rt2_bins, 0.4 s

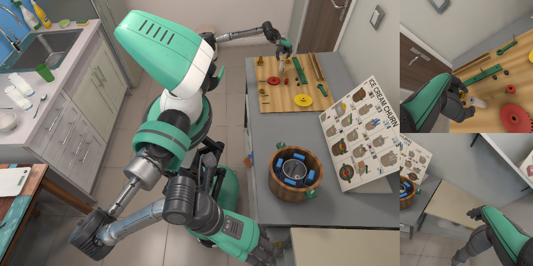R 348 -414 430, 0 0 -100, 100 -1 0, 96, tips 15 -12 123, 21 106 124, 4 106 125, -13 107 122, -28 104 102. L 352 684 120, 1 1 -100, -87 -50 -1, 22, tips 15 -21 124, 15 -72 126, 7 -44 74, -10 -40 66, -21 -39 60. Base. Camera 368 -540 1004, -29 53 -80, 94 32 -13

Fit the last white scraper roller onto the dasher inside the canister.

0 128 128 128 128 128 128 0 128 128 128 128 128 128 128 128 128 128 128 128 128 128 128 128 128 116 128 128 128 199 128 128 128 128 128 128 128 128 128 128 128 128 128 128 128 128 128 128
